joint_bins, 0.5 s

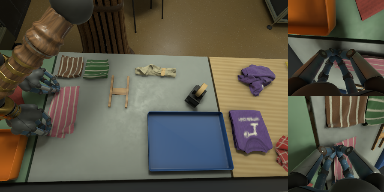R joints 66 60 -113 110 71 -62 3, 546 -153 29, 1 43 -90, 71 63 31, 0, tips 0 -10 180, 11 1 181, 1 10 181, -11 -2 180. L joints -14 79 -120 47 86 -65 114, 762 -155 30, 19 18 -97, -68 -69 -26, 4, tips 0 12 180, 10 3 180, 1 -12 180, -10 -4 179. Torso joints 428. Base. Camera 890 266 800, -37 7 -93, 1 100 7

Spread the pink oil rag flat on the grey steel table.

108 136 138 142 115 107 165 0 128 128 128 128 128 128 128 128 128 128 128 128 147 141 129 156 136 127 128 0 128 128 128 128 128 128 128 128 128 128 128 128 129 128 128 128
